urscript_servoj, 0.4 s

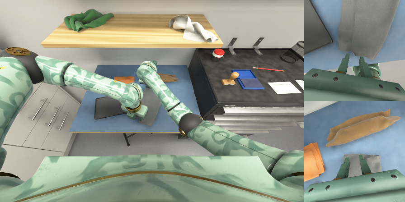R joints 41 -15 -33 70 24 -108 78, 567 5 879, 43 -8 -90, -15 -99 2, 30. L joints 90 24 -115 117 95 -80 98, 340 77 874, -1 0 -100, -38 -92 1, 30. Torso joints 360. Base. Head 0 58. Camera 127 0 1382, 53 0 -85, 0 -100 0
servoj([0.7189, -0.2573, -0.5742, 1.2181, 0.4149, -1.8847, 1.3530]) # right
rq_move(186) # right
servoj([1.5739, 0.4145, -2.0138, 2.0405, 1.6613, -1.4023, 1.7136]) # left
rq_move(186) # left
set_torso([0.360])
set_base([0.000, 0.000, 0.0000])
set_head([-0.0010, 1.0126])

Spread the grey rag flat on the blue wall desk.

servoj([0.7302, -0.2528, -0.5969, 1.1981, 0.4227, -1.8727, 1.4315]) # right
servoj([1.5707, 0.4145, -2.0157, 2.0371, 1.6570, -1.3986, 1.7450]) # left
set_base([0.000, 0.000, -0.0004])
